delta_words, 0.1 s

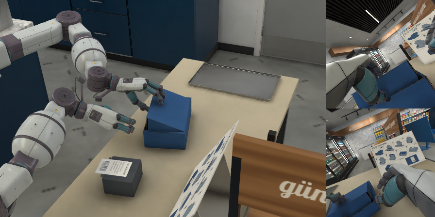R -173 924 1256, 59 62 52, 66 0 -75, 16, tips 22 40 154, 30 76 155, 6 76 154. L -80 963 1419, 62 78 -7, -77 62 10, 47, tips 21 -23 153, 30 -90 154, 6 -91 154. Base. Camera 1084, -3 57 82, 100 4 0

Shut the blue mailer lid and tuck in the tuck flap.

R right 0 open 1t500500500m500500500 L left 2 down 1 tipaway 1 tipleft 6 open 1t500500500i500499500m500498500 B500500500
